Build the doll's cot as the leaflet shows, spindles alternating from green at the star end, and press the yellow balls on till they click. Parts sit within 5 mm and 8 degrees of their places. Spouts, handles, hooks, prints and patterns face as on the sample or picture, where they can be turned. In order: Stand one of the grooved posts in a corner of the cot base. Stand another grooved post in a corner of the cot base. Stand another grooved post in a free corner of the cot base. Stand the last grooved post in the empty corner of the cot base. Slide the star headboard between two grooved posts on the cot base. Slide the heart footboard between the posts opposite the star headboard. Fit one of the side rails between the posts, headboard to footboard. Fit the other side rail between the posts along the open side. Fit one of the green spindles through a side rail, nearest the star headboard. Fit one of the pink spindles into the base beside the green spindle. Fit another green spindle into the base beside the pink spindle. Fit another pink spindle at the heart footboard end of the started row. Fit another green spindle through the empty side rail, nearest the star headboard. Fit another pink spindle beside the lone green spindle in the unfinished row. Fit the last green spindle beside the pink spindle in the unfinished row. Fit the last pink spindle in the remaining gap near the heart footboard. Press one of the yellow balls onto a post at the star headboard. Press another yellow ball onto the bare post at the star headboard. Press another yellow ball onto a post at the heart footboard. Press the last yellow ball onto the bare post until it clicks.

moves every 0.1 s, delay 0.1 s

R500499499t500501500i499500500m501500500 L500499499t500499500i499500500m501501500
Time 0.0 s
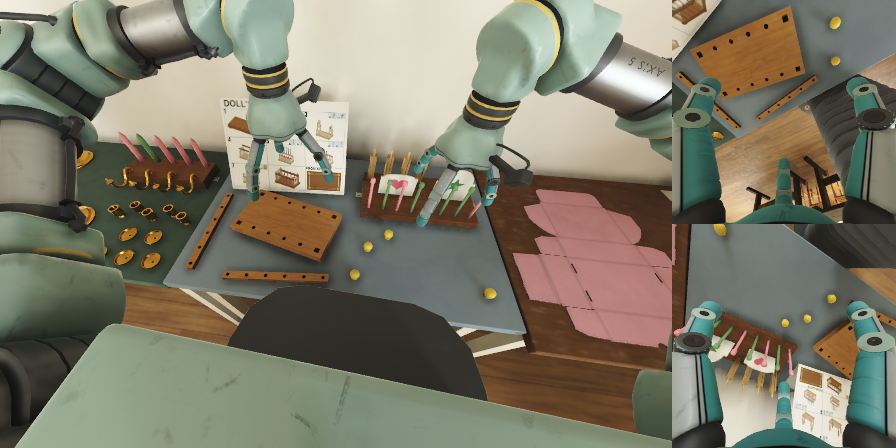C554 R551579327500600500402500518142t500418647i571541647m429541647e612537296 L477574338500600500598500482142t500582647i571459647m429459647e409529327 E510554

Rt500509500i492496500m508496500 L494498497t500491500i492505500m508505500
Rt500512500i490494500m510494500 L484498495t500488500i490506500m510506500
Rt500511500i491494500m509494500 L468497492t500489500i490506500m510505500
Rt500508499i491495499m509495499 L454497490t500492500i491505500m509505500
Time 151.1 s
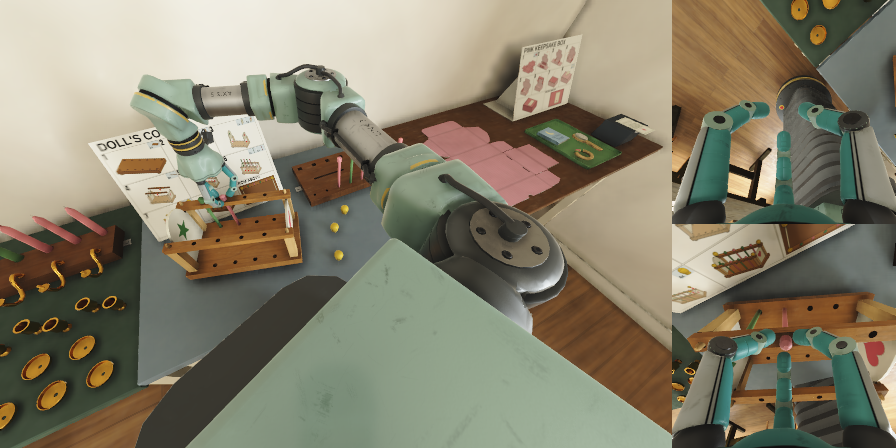C554 R425610353501600500591499458025t500480646i518510646m482510646e495551357 L380572223500600500483500599039t500527646i524486647m477486647e378539158 E454554

R511478505
R521481510
R536486519
R547491524e542498516
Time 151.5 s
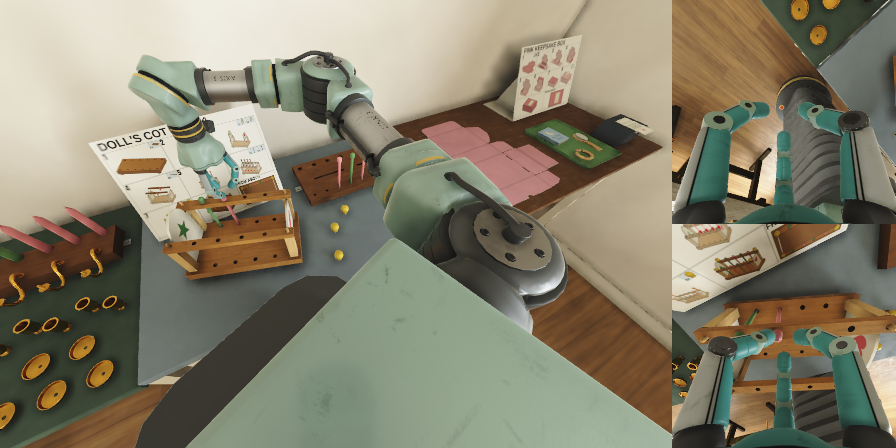C554 R429603356501600501591500458025t500480646i518510646m482510646e498547359 L380572223500600500483500598039t500527646i524486647m477486647e378539158 E454554

R554494529e548500516
R555496530e552503514
R556497530e551501511
R556498530e550500508
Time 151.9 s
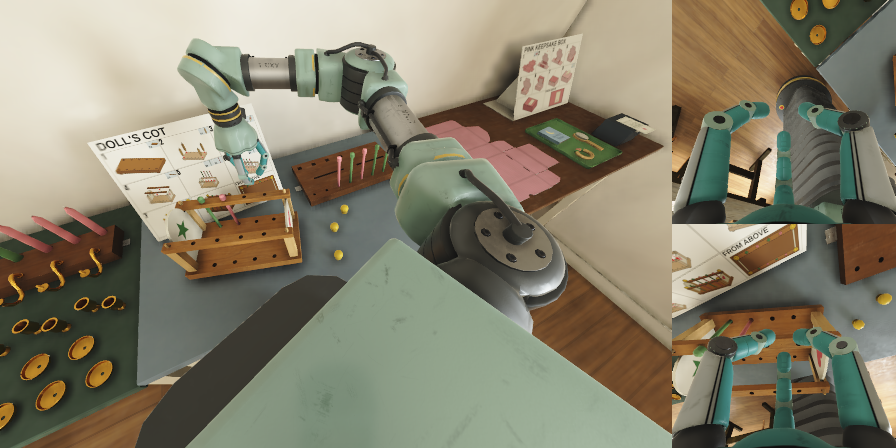C554 R447601365500600500591500458025t500480646i518510646m482510646e515547364 L379572223500600500483500599039t500527646i524486647m477486647e378539157 E454554

R556499530e550499505
R556500530
R556498530
R556499530
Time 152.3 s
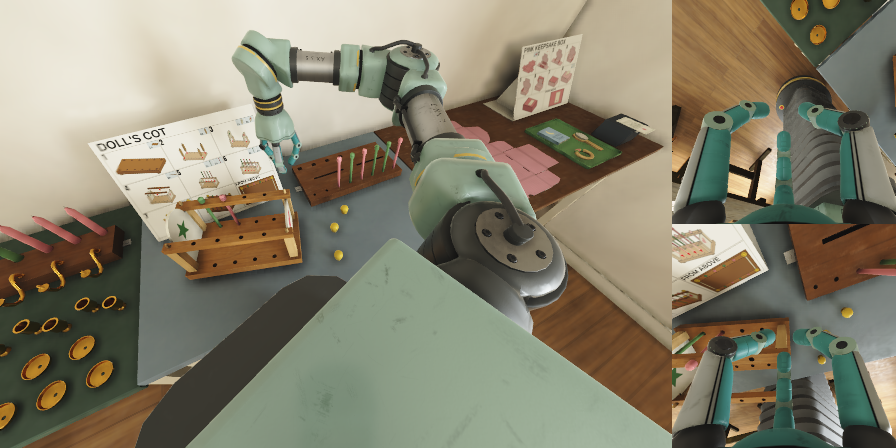C554 R467601377500600501591500458025t500480646i518510646m482510646e535546366 L379572223500600500483500599039t500527646i524486647m477486647e378539157 E454554

R555499530
R555499530500500500500
R555499530
R555500529
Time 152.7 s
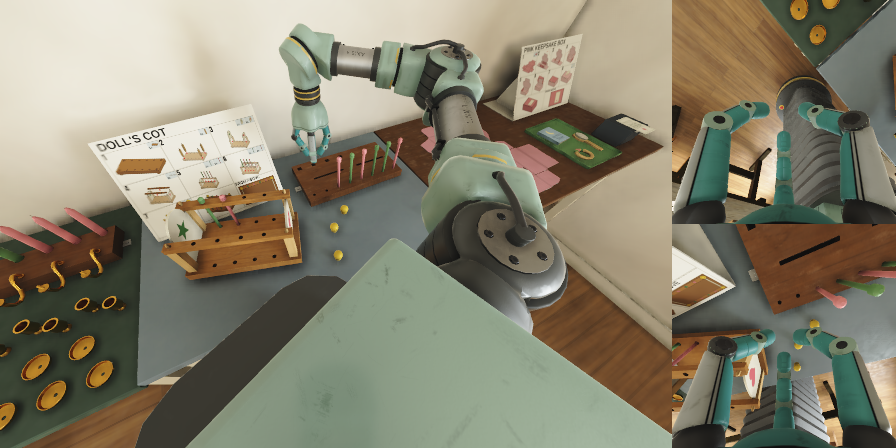C554 R487601387500600500591500458025t500480646i518510646m482510646e552546365 L379572223500600500483500599039t500527646i524486647m477486647e377539157 E454554

R554501529500500500500
R552503527
R543503523
R533505517
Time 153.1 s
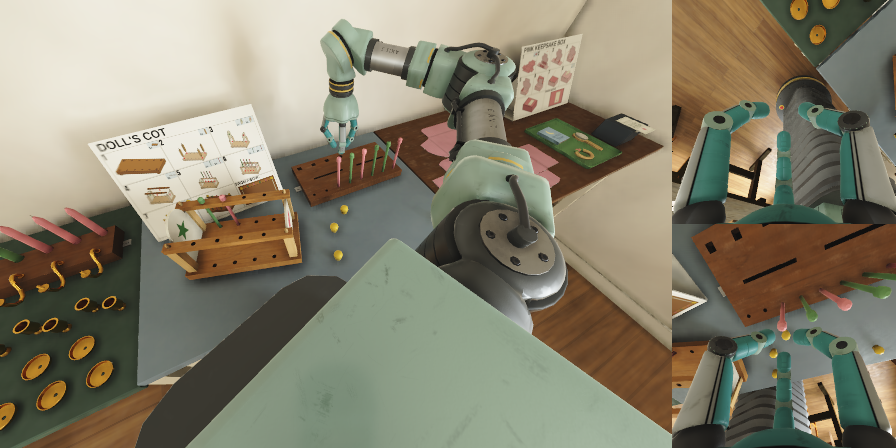C554 R506602398500600500591500458025t500480646i518510646m482510646e565546361 L379572223500600500483500599039t500527646i524486647m477486647e377539157 E454554

R521508511
R513510506
R506508502
hold
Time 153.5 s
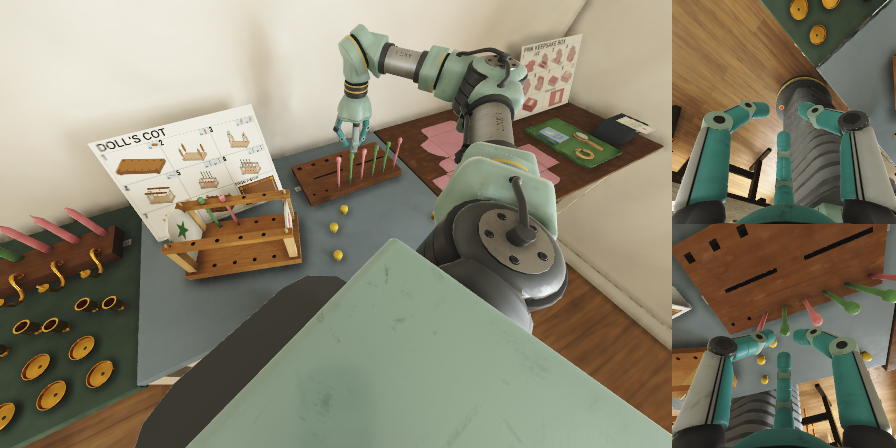C554 R514606402500600500591500458025t500480646i518510646m482510646e570548359 L379572223500600500483500599039t500527646i524486647m477486647e377539158 E454554

hold
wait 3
R499498498
hold
R499498498
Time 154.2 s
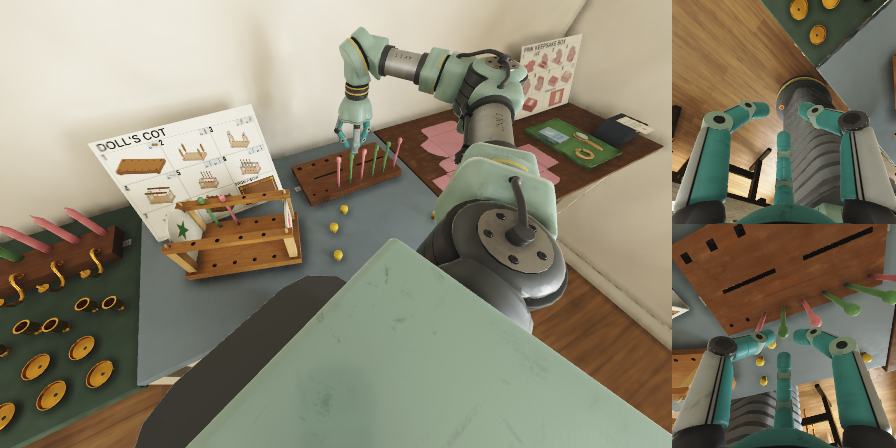C554 R514606402500600500591500458025t500480646i518510646m482510646e570548359 L379572223500600500483500599039t500527646i524486647m477486647e377539158 E454554

hold
hold
R500504499
R500510499
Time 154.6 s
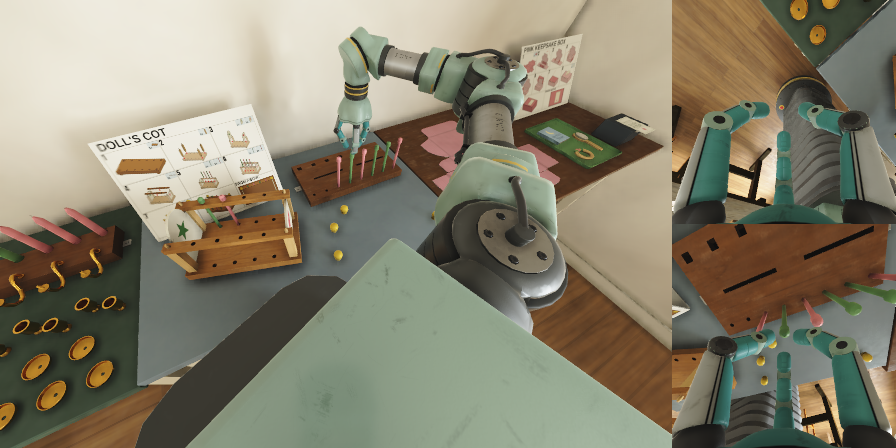C554 R514606402500600500591500458025t500480646i518510646m482510646e570548359 L379572223500600500483500599039t500527646i524486647m477486647e377539158 E454554

R501514499
R501513499
R501510499
R501508499
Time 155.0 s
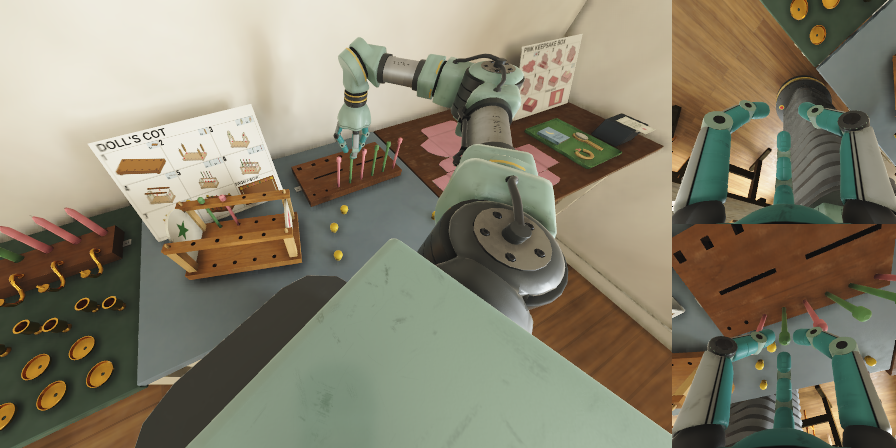C554 R514611402500600500591500458025t500480646i518510646m482510646e570550359 L379572223500600500483500599039t500527646i524486647m477486647e377539157 E454554

R501505499
hold
hold
Rt500504500i498499500m503498500
Ri497498500m504498500
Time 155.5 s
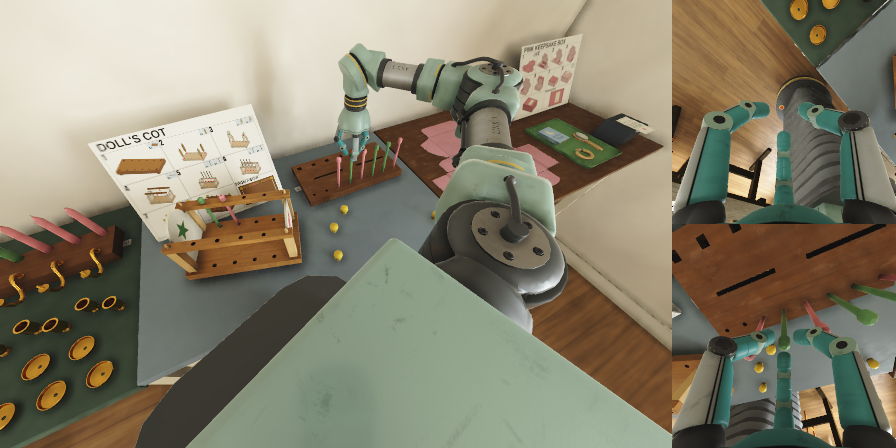C554 R514613402500600500591500458025t500480646i518510646m482510646e570550359 L379572223500600500483500599039t500527646i524486647m477486647e377539157 E454554

Rt500504500
Rt500504500i497498500m504498500
Ri497498500m504498500
Rt500503500i497498500m503498500
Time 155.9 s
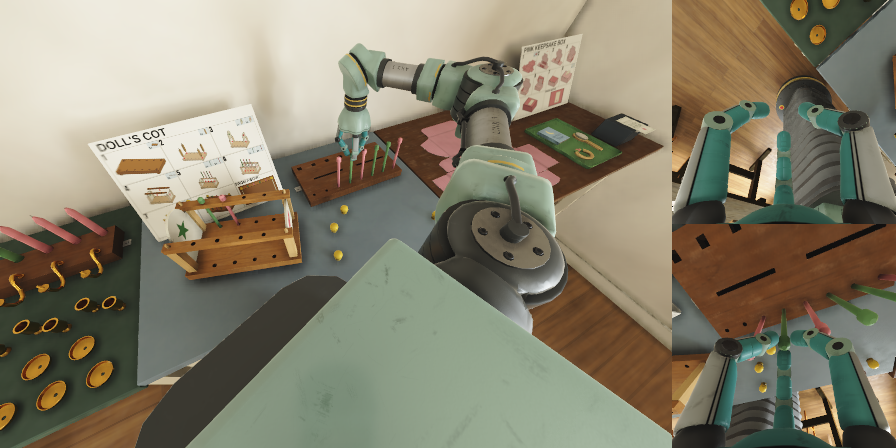C554 R514613402500600500591500458016t500485646i515508646m486508646e570551359 L379572223500600500483500599039t500527646i524486647m477486647e377539157 E454554

Rt500503499i497498499m504498498
Rt500512494i485492491m515491491
R500497499t500520488i475486482m525485481
R500489499t500521487i474485480m526485480
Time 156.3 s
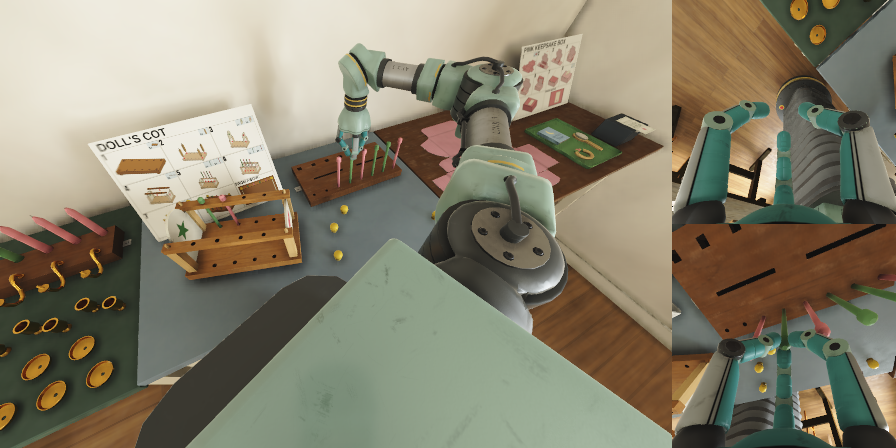C554 R514613402500600500591500458009t500488646i512507645m490506645e570550359 L379572223500600500483500599039t500527646i524486647m477486647e377539157 E454554

R500479499i475486481m525486481
R500467498i474485481m525486481
R500459498t500521487i473485480m526485480
R499448497i473485479m526485479
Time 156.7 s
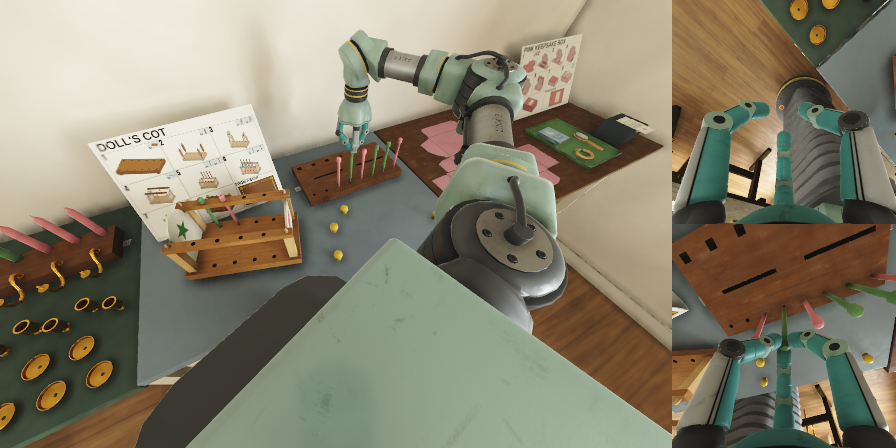C554 R514606402500600500591500458008t500489645i512506645m490506645e570549359 L379572223500600500483500599039t500527646i524486647m477486647e377539157 E454554

R497440495
R494436491
R490436486
R484441479
